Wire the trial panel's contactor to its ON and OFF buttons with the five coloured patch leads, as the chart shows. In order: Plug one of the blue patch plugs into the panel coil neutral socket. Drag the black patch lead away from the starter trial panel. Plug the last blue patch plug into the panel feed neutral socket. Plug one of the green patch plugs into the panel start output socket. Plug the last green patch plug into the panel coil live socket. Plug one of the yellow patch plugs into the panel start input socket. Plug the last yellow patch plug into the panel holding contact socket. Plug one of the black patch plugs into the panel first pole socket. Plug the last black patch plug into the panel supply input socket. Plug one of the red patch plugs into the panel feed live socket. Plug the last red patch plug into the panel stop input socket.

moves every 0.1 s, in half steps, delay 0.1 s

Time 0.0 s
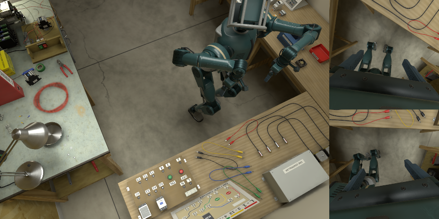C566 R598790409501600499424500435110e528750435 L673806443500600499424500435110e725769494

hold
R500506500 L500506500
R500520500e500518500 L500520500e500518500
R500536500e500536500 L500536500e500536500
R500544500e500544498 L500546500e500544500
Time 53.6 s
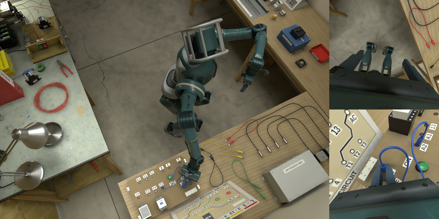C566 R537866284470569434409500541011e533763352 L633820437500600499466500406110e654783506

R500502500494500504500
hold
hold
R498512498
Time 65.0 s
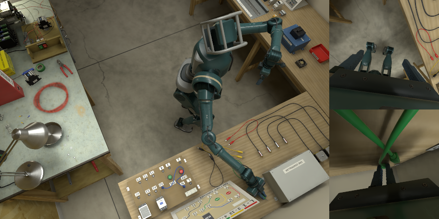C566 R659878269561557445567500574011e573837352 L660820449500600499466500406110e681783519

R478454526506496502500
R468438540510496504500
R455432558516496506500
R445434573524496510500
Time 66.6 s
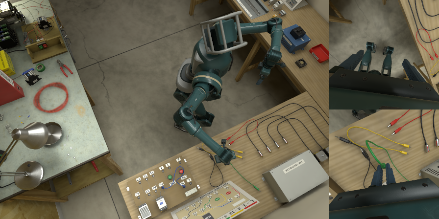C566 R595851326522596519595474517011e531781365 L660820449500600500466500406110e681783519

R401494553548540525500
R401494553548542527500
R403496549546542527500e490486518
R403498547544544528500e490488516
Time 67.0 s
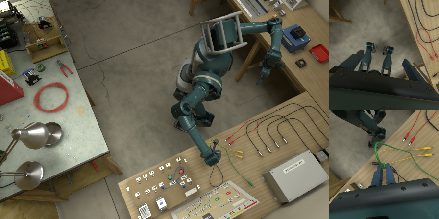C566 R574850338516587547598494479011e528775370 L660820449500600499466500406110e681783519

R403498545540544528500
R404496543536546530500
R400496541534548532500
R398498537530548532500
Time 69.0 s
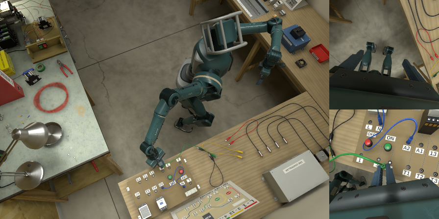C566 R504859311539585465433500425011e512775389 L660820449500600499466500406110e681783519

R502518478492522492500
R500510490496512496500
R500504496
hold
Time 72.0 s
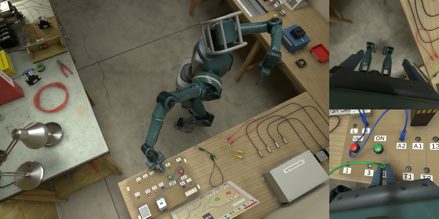C566 R503869308538582458425500433011e509781388 L660820449500600500466500406110e681783519

R500500500
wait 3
R500500500500500500515
hold
hold
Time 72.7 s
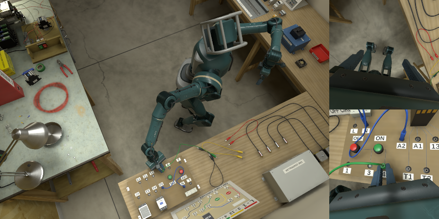C566 R503869308538582457425500434020e509781388 L660820449500600499466500406110e681783519

hold
R498494502502500500494
R496482504
R492464510504498496500
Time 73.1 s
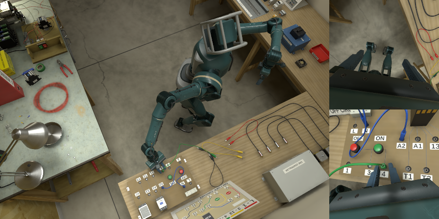C566 R503868308538582458425500434020e509780388 L660820449500600500466500406110e681783519

R488442518508498494500
R488422524512500490500
R500410530518502484500
R514410532522506476500
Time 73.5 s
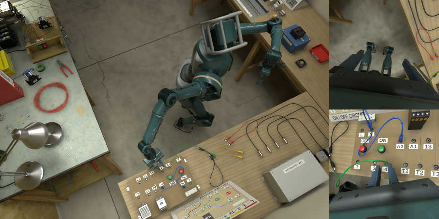C566 R501856312542583463426507433020e511775390 L660820449500600500466500406110e681783519

R536424528524510468500
R554444525526514462500
R566464519526518456500
R572478515525520452500
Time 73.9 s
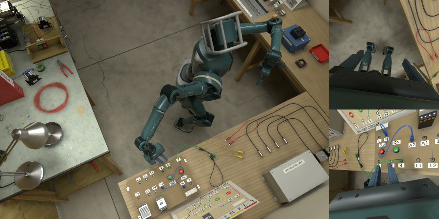C566 R508839318558577474426536443020e514769391 L660820449500600500466500406110e681783519

R572486515525520452500
R568490513525520452500
R564492511525522452500e506498494
R562494511525522454500e522488478
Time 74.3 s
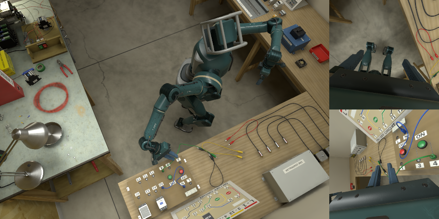C566 R524836321579557475438570464020e513770393 L660820449500600500466500406110e681783519

R560496509526522456500e522488478
R558498509528524456500e522492476
R556504509528524456500e516498482
R556510509532522458500e516500478
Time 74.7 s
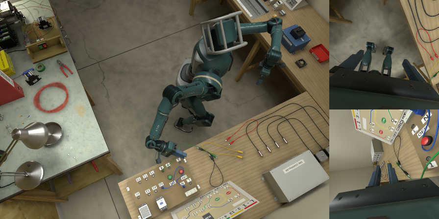C566 R538835323589532469463592490020e518767388 L660820449500600499466500406110e681783519

R554514509534522462500e514500478
R552518509536524466500e506502488
R554524509540524466500
R554526509542522470500
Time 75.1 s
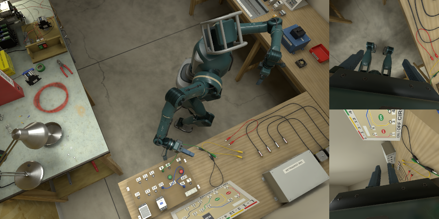C566 R550838325590515458493598520020e520767385 L660820449500600500466500406110e681783519

R552528507544522474500
R552530509546522477500
R550534509546524481500
R550536507548524485500
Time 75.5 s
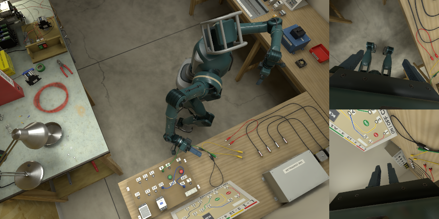C566 R562844327584512447520584550020e521768383 L660820449500600500466500406110e681783519

R550536507550522487500
R548538507550520489500
R546542507552520491500
R544544506554520495500
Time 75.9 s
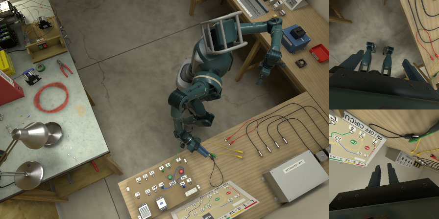C566 R573852329575525439539557572020e524767381 L660820449500600500466500406110e681783519

R544546506554518499500e514496492
R540548506552516501500e508502492
R536548506550514503500
R532546504544510506500
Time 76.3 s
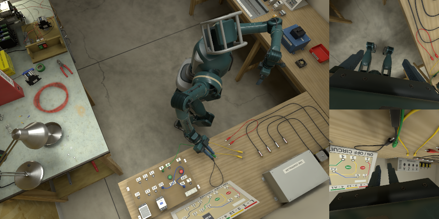C566 R583863330568547444552524582020e527766378 L660820449500600499466500406110e681783519

R526540504536504508500e498516488
R520532502526502506500e484522494
R512520500516500504500e484520496
R506510500508500502500e488512500
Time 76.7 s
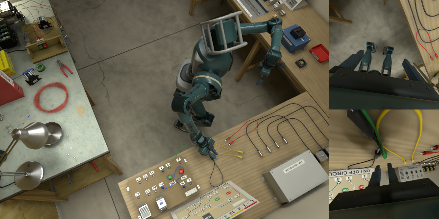C566 R589872331562565456556503583020e527769375 L660820449500600499466500406110e681783519

R502504502
hold
R500500500
hold
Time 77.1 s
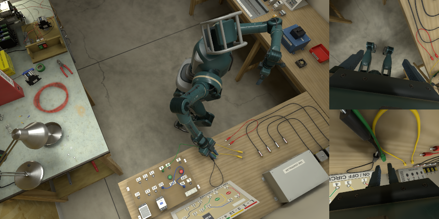C566 R590873331562567458556500583020e526771375 L660820449500600499466500406110e681783519

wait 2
R502502500
R504508500e496506496
R506510500e496512494
R504510500e496512494
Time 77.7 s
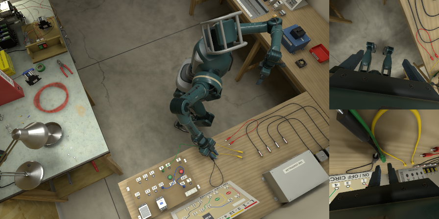C566 R591874331562567458556500583020e526773374 L660820449500600499466500406110e681783519

R504510498e496512494
R504510498e496512494
R504510500e496512496
R504510500e494512496
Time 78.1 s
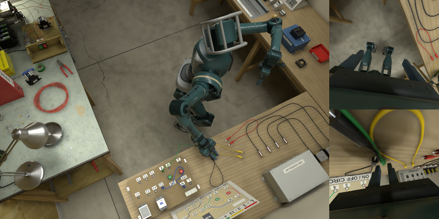C566 R591876331562567458556500583020e525775373 L660820449500600499466500406110e681783519

R504510498e496512494
R504510498e498512494
R504512500e498512494
R504510500500500502500e498512494
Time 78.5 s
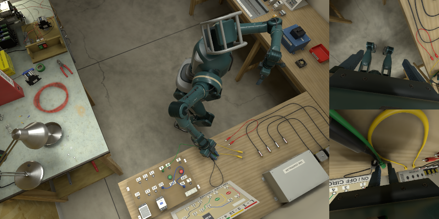C566 R592879330562566458556500583020e524778372 L660820450500600499466500406110e681783519

R500500500500500500500e502498500
R500500500502500500500
hold
hold
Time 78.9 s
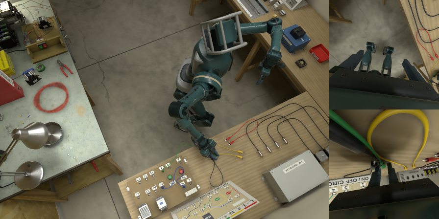C566 R593879331562567458556500583020e524778372 L660820450500600499466500406110e681783519

hold
hold
R498500500500500500480
hold
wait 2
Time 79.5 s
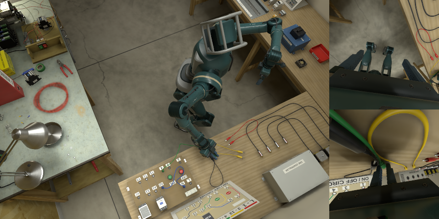C566 R592879330562567458556500583013e524778372 L660820449500600499466500406110e681783519

R502500498
R512500494
R522500488e508506488
R528500482e508510486
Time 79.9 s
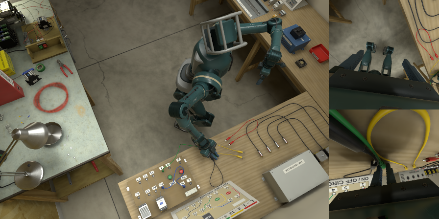C566 R594879330562567459556500583012e525778371 L660820449500600499466500406110e681783519

R530500480e516508482
R528500484e520504482
R520500488500500500510e518502486
R510500494500500500507e508502494
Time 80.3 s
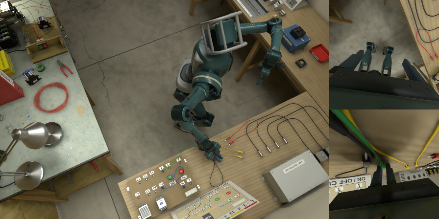C566 R600879326562567459556500583012e528779368 L660820449500600500466500406110e681783519

Re500502500
L500500500
R498500502
R492500506
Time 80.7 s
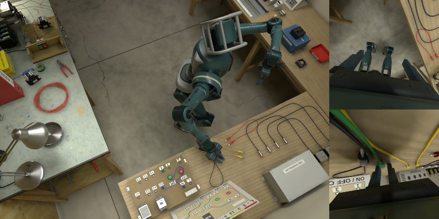C566 R601879325562567459556500583019e529780367 L660820449500600499466500406110e681783519

R486500510
R484500510
R486500510
R492500506
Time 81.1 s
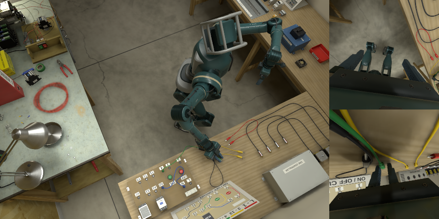C566 R598879327562567459556500583019e527779369 L660821449500600499466500406110e681783519

hold
R500500500
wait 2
R500500500500500500503
hold
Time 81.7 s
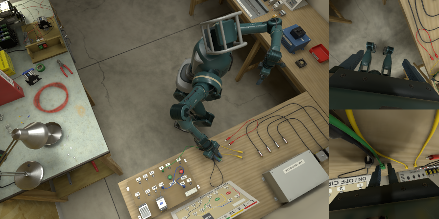C566 R597879328562567459556500583019e526779369 L660821449500600499466500406110e681783519

hold
R498500500
R496500502
hold
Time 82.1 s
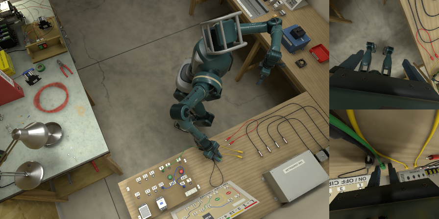C566 R597879328562567459556500583022e526779370 L660821449500600499466500406110e681783519

R498500502
R498504502
R498508500
R500510500
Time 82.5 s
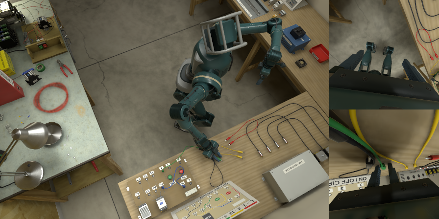C566 R597879328562566458556500583022e526779370 L660820450500600499466500406110e681783519

R500500500
hold
hold
hold
hold
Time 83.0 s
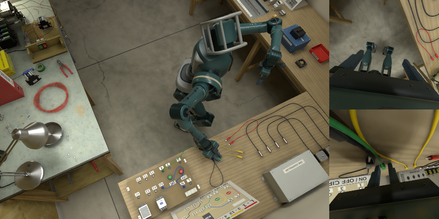C566 R597879328562567459556500583022e526779370 L660821449500600499466500406110e681784519

hold
R500500500500500500478
hold
hold
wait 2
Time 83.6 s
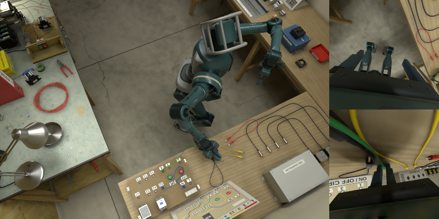C566 R597879328562567459556500583011e526779370 L660821449500600499466500406110e681783519

hold
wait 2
R496488498494500498500
R494472496486500494500
R488450492474500490500
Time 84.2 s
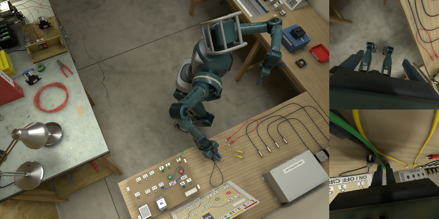C566 R596877328562565456556502583011e525779371 L660821449500600500466500406110e681783519

R482432488464500486500
R476420484454498483500
R470414482446496483500
R464416480444496485500
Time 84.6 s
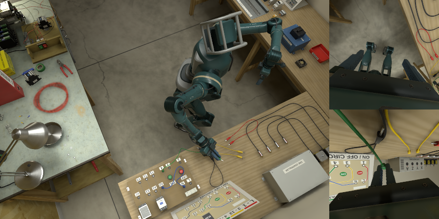C566 R591859324570538439556525579011e517776381 L660821449500600500466500406110e681783519

R458424480444494489500
R450432475442494495500
R440438471442496501500
R434444469444498509500
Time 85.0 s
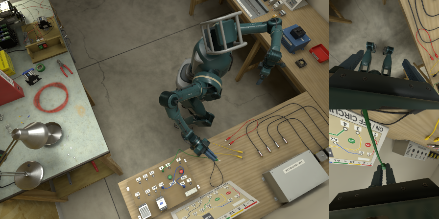C566 R581845320573510433554551567011e512777386 L660821449500600499466500406110e681783519

R430450467444498515500
R428456465446500521500
R428462463450502525500e510488494
R428466463454502531500e518480488
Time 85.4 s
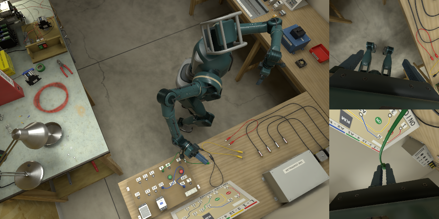C566 R565834313574491434544581539011e509778390 L660821449500600499466500406110e681783519

R430470465458502538500
R428476465462504542500
R430482467465504546500
R434490467471504550500
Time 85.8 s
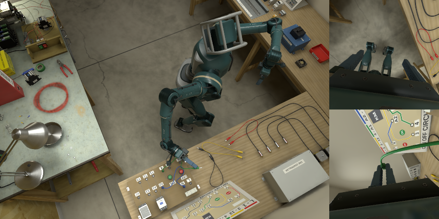C566 R548827304576495435512599507011e513774389 L660821449500600499466500406110e681783519

R434498467475504552500
R434504467479504554500
R436510467483504556500
R438514467487504556500
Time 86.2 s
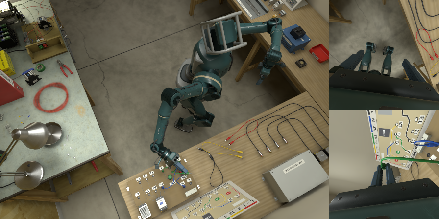C566 R535827298573513433476597492011e515772388 L660821449500600499466500406110e681783519

R436518467489504556500
R434520467489504558500
R434518467491504558500
R434518467493502558500
